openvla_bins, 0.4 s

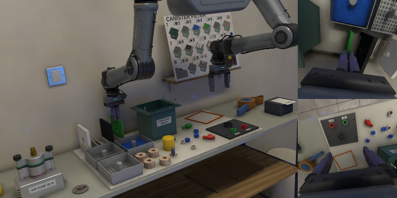R 367 -61 1614, 9 96 27, -85 22 -48, 94. L -169 99 1600, 9 96 27, -85 22 -49, 8. Base. Camera 651, -9 -96 -27

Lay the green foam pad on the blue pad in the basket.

128 128 128 128 128 128 255 127 113 124 128 128 128 19 128 128 128
